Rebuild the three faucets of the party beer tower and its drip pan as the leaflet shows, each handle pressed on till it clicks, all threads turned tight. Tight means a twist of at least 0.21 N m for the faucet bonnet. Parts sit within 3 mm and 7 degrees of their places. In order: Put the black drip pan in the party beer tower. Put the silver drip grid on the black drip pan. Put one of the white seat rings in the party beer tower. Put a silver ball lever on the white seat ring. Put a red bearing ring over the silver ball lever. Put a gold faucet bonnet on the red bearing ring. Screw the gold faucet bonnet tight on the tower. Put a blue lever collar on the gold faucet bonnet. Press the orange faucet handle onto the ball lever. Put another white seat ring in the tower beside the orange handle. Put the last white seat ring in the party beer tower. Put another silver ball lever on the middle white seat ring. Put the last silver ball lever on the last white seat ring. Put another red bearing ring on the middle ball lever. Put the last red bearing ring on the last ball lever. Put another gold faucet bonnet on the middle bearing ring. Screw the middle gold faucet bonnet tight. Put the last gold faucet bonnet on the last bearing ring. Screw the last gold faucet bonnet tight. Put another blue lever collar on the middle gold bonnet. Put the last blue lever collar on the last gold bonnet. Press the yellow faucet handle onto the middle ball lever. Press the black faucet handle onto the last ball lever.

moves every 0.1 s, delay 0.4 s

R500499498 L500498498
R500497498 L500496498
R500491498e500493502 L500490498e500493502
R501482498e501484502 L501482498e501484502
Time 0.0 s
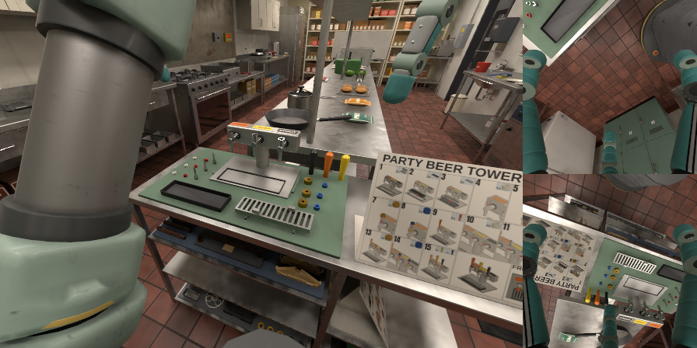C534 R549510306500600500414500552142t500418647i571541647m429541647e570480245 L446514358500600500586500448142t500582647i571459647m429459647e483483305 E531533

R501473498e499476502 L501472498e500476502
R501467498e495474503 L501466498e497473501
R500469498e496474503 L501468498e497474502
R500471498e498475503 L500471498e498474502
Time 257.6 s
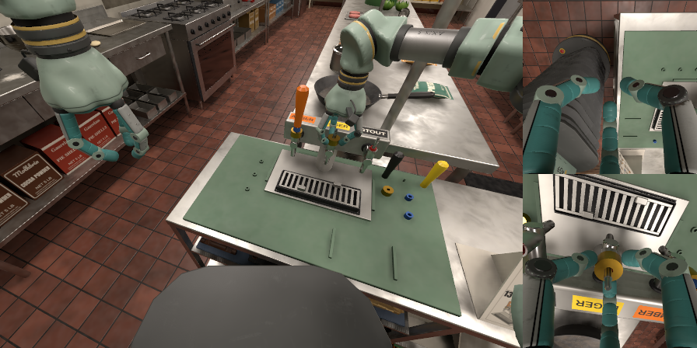C549 R554594366500600499414501551033t500475645i521512646m479512646e599528312 L447561318500600500483500598028t500522647i519489646m481489646e386521290 E500548

R500498498500425500500
R500499499500425500500
R500499499500425500500
R501499499500424500500
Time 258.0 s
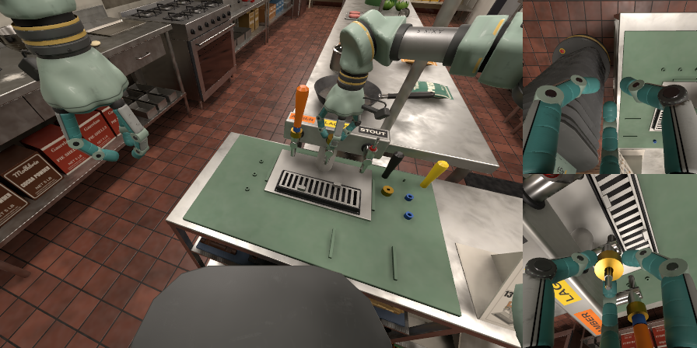C549 R554594366500600500407500464033t500475645i521512646m479512646e598527312 L447561318500600500483500598028t500522647i519489646m481489646e386521290 E500548

R501499498500424500500
R501499498500424500500t500501500
R500499499500425500500
R500498499500425500500
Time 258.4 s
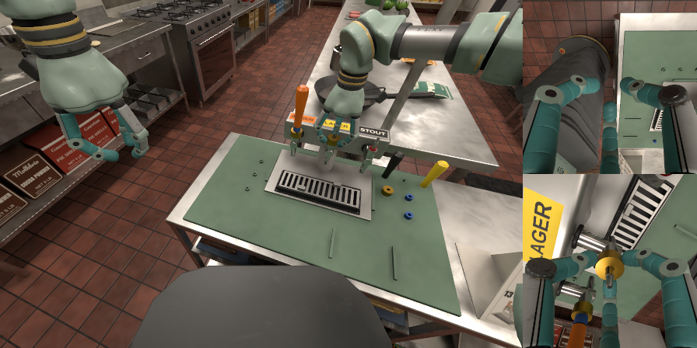C549 R554594366500600500469500405033t500475645i521512646m479512646e598526312 L447561318500600500483500598028t500522647i519489646m481489646e386521290 E500548

R500498499500425501500
R500498498500425501500
R501499498500425501500
R501499499501429500500
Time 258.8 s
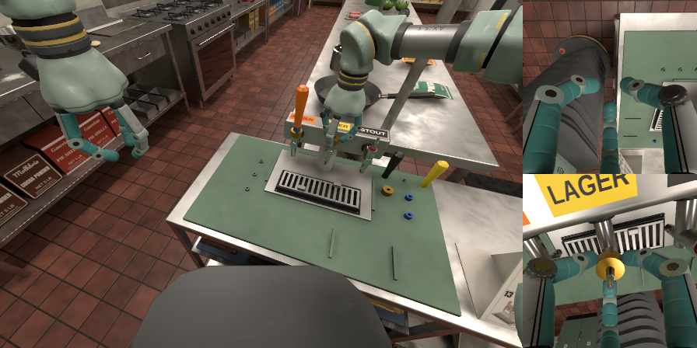C549 R554594366501600500555500416033t500476645i522512646m479512646e598525311 L447561318500600500483500598028t500522647i519489646m481489646e386521290 E500548

R501499499501449500500i499499499
R500499499500473500500
Ri501500500m499500500
Ri501500500
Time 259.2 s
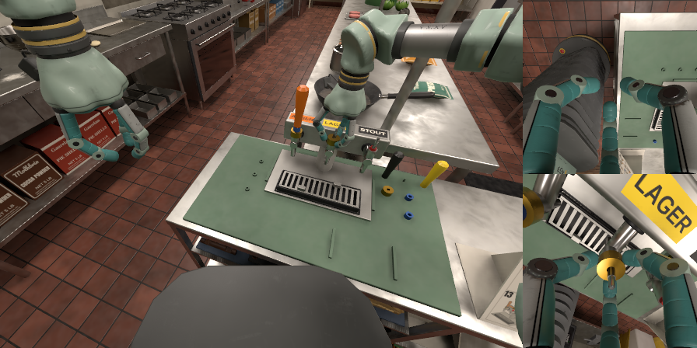C549 R554594366500600500599500490033t500476645i522512646m479512646e598524311 L447561318500600500483500598028t500522647i519489646m481489646e386521290 E500548

hold
Rt500501501i498500501m503499500
R501499498500502500500t500502501
R501499498500507500500t500502501i497499501
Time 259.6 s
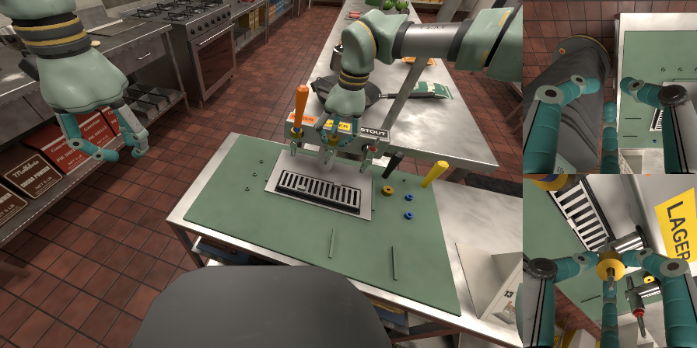C549 R554594366500600500597500524033t500476645i521512645m478512646e598524311 L447561318500600500483500598028t500522647i519489646m481489646e386521290 E500548

R500499499500528500500t500500499i499499499m502499499
R500499499501550500500t500503498i494497497m506497497
R500499499500567500500t500505497i492496496m508495496e497500501
R500499498500572500500t500506498i491496496m509494496
R500498498500574500500t500507498i489495496m510493496
R500498498500574500500t500508497i488495495m510492495
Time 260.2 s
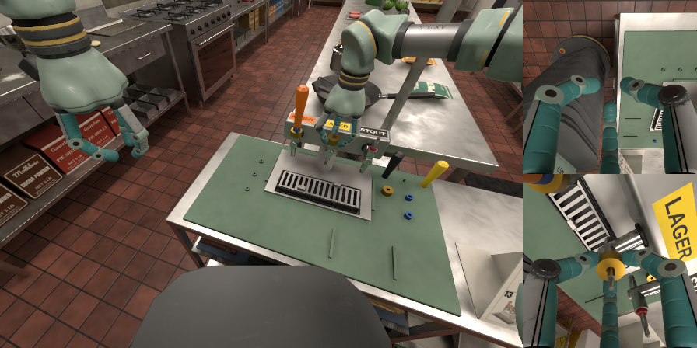C549 R554594366500600500599500514031t500477646i521512647m480512646e598524311 L447561318500600500483500598028t500522647i519489646m481489646e386521290 E500548

R500498498500575500500
R500498498500575500500
R500498498500575500500
R500498498500574500500
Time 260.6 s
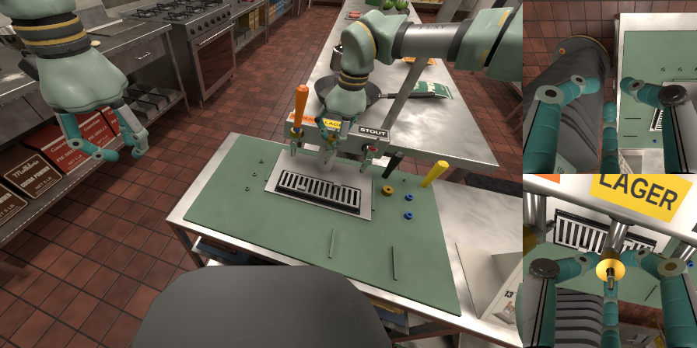C549 R554594366500600500578500438028t500478645i520510645m482512645e597524311 L447561318500600500483500598028t500522647i519489646m481489646e386521290 E500548

R500498498500574500500
R500498498500574500500
R500498499500574500500
R499498499500575500500
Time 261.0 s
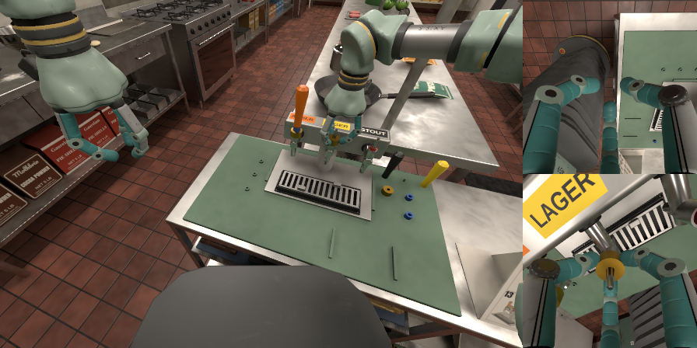C549 R554594366500600500502500400028t500478645i520510646m482511646e598525311 L447561318500600500483500598028t500522647i519489646m481489646e385521290 E500548

R499498498500575500500
R500499498500575500500
R500498498500574500500
R500498498500574500500
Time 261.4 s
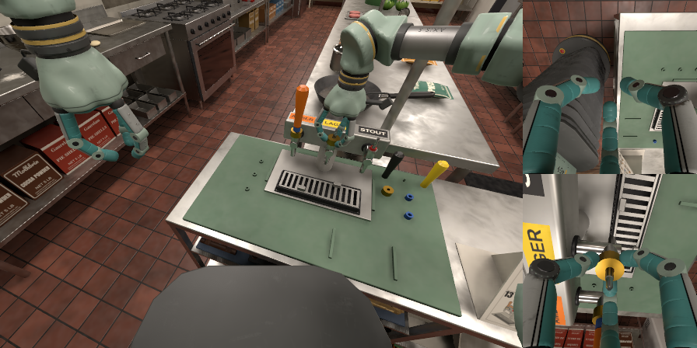C549 R554594366500600500424500435028t500478646i520510646m481511646e598526311 L447561318500600500483500598028t500522647i519489646m481489646e385521290 E500548

R500498499500574500500e498504502
R500498499500570500500
R500498498500550500500
R499498498500527500500
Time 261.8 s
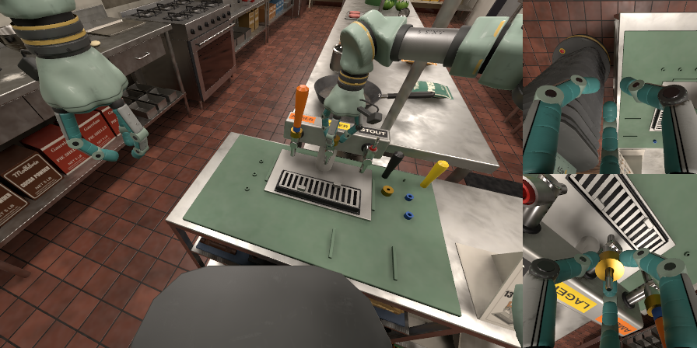C549 R554594366500600500401500517028t500478646i520510645m481511646e599528312 L447561318500600500483500598028t500522647i519489646m481489646e385521290 E500548

hold
hold
hold
R500498498500501500500t500507498i492497497m508494497
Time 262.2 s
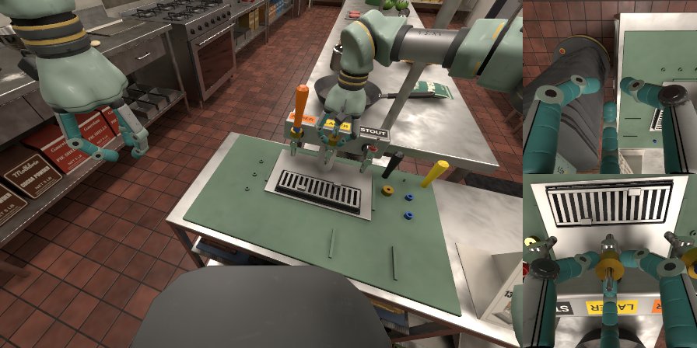C549 R554594366500600499444501583028t500478646i519510645m481511646e599529312 L447561318500600500483500598028t500522647i519489646m481489646e385521290 E500548

R500498499500499500500t500502499i497499499m503498499
R500498499500481500500t500499500i501500500m499500500
R500499499500458500500t500498500i502501500m498501500
R500499499500440501500t500498500
R500499499500433501500
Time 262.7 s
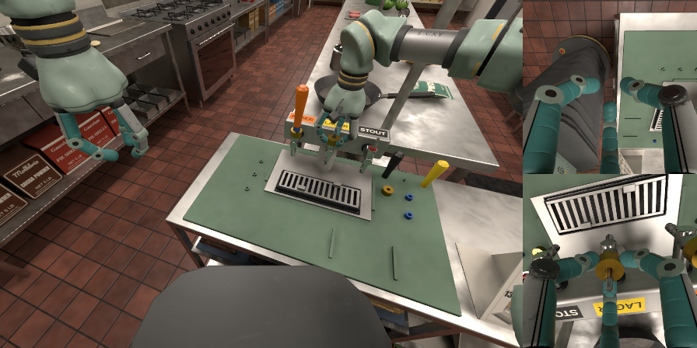C549 R554594366500600499451501587028t500478646i519510645m481511646e599529312 L447561318500600500483500598028t500522647i519489646m481489646e385521290 E500548

R500499499500432500500
R500499499501432500500
R500499498501431500500
R501498498500431500500
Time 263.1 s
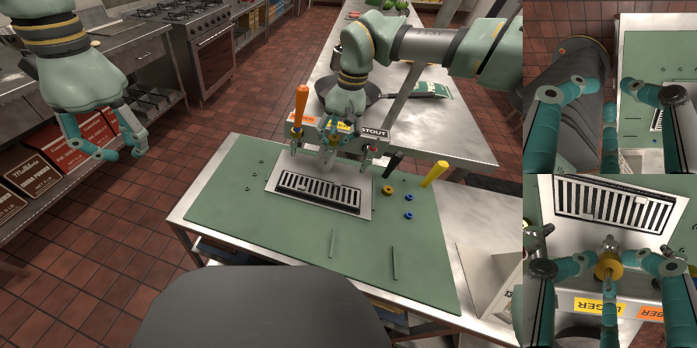C549 R554594366500600499416501555033t500475646i521511646m478512646e599528312 L447561318500600500483500598028t500522647i519489646m481489646e386521290 E500548

R501498498500431500500
R501498499500432500500
R500499499500432500500
R500499499500431500500i501501500m499501500
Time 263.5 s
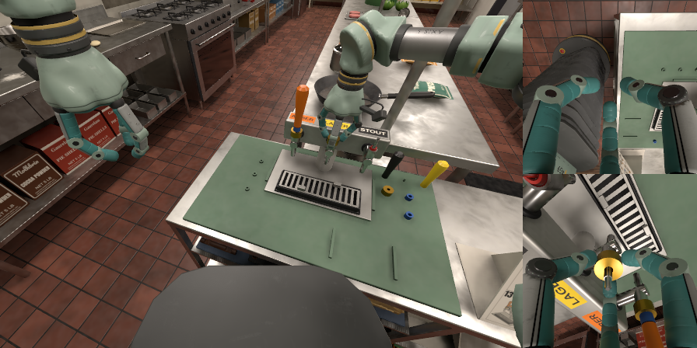C549 R554594366500600500403500477034t500475646i521511646m478512646e598527312 L447561318500600500483500598028t500522647i519489646m481489646e386521290 E500548

R500499498500431500500
R501499498500431500500
R501499499500432500500
R501499499500432500500t500499500
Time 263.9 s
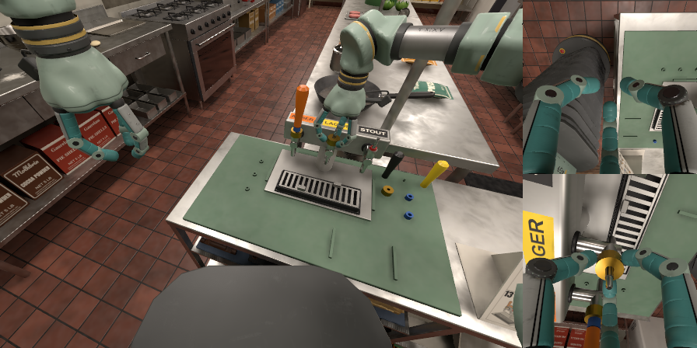C549 R554594366501600500449500414034t500475646i521511646m478512646e598526312 L447561318500600500483500598028t500522647i519489646m481489646e386521290 E500548

R500498499500432500500i501501500m499500500
R500498498500431500500t500498501i501501501
R500498498500431500500
R501499498500431501500
